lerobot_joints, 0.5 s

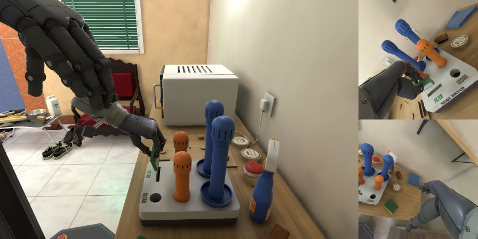R joints 85 104 -35 137 104 -110 81, 290 -270 413, 0 0 -100, 90 -44 0, 96, tips 15 -12 123, 21 106 124, 4 106 125, -13 107 122, -28 104 102. L joints 11 25 -81 109 -21 -89 51, 403 -49 147, 28 8 -96, -92 29 -25, 4, tips 15 -36 124, 23 -55 126, 5 -54 125, -10 -43 56, -22 -42 51. Torso joints 568. Base. Camera 384 -543 488, 18 89 -43, 98 -20 0
{"right_j1.pos": 85.4, "right_j2.pos": 104.0, "right_j3.pos": -34.7, "right_j4.pos": 136.9, "right_j5.pos": 103.9, "right_j6.pos": -110.4, "right_j7.pos": 81.2, "right_grip.pos": 100, "right_thumb_x.pos": 14.9, "right_thumb_y.pos": -12.1, "right_thumb_z.pos": 123.0, "right_index_x.pos": 21.1, "right_index_y.pos": 105.7, "right_index_z.pos": 124.2, "right_middle_x.pos": 3.9, "right_middle_y.pos": 106.3, "right_middle_z.pos": 125.3, "right_ring_x.pos": -12.5, "right_ring_y.pos": 106.7, "right_ring_z.pos": 121.6, "right_little_x.pos": -28.2, "right_little_y.pos": 104.4, "right_little_z.pos": 102.2, "left_j1.pos": 11.2, "left_j2.pos": 25.3, "left_j3.pos": -80.9, "left_j4.pos": 108.9, "left_j5.pos": -21.5, "left_j6.pos": -88.7, "left_j7.pos": 50.6, "left_grip.pos": 4, "left_thumb_x.pos": 15.0, "left_thumb_y.pos": -35.6, "left_thumb_z.pos": 123.7, "left_index_x.pos": 22.8, "left_index_y.pos": -55.0, "left_index_z.pos": 125.6, "left_middle_x.pos": 4.7, "left_middle_y.pos": -54.5, "left_middle_z.pos": 124.7, "left_ring_x.pos": -10.0, "left_ring_y.pos": -42.9, "left_ring_z.pos": 55.6, "left_little_x.pos": -21.8, "left_little_y.pos": -41.7, "left_little_z.pos": 50.8, "t1.pos": 567.7, "forward.pos": 0.0, "left.pos": 0.0, "turn_left.pos": 0.0}

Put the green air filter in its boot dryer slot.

{"right_j1.pos": 85.3, "right_j2.pos": 104.0, "right_j3.pos": -34.8, "right_j4.pos": 136.8, "right_j5.pos": 103.8, "right_j6.pos": -110.4, "right_j7.pos": 81.2, "right_grip.pos": 100, "right_thumb_x.pos": 14.9, "right_thumb_y.pos": -12.0, "right_thumb_z.pos": 123.1, "right_index_x.pos": 21.1, "right_index_y.pos": 105.6, "right_index_z.pos": 124.3, "right_middle_x.pos": 3.9, "right_middle_y.pos": 106.3, "right_middle_z.pos": 125.3, "right_ring_x.pos": -12.6, "right_ring_y.pos": 106.7, "right_ring_z.pos": 121.6, "right_little_x.pos": -28.2, "right_little_y.pos": 104.3, "right_little_z.pos": 102.2, "left_j1.pos": 8.2, "left_j2.pos": 22.6, "left_j3.pos": -81.2, "left_j4.pos": 103.5, "left_j5.pos": -28.5, "left_j6.pos": -89.0, "left_j7.pos": 58.4, "left_grip.pos": 0, "left_thumb_x.pos": 17.0, "left_thumb_y.pos": -61.6, "left_thumb_z.pos": 112.7, "left_index_x.pos": 20.0, "left_index_y.pos": -39.8, "left_index_z.pos": 119.2, "left_middle_x.pos": 4.9, "left_middle_y.pos": -41.9, "left_middle_z.pos": 117.8, "left_ring_x.pos": -10.1, "left_ring_y.pos": -43.2, "left_ring_z.pos": 55.5, "left_little_x.pos": -21.4, "left_little_y.pos": -41.6, "left_little_z.pos": 50.8, "t1.pos": 567.8, "forward.pos": 0.0, "left.pos": 0.1, "turn_left.pos": 0.0}
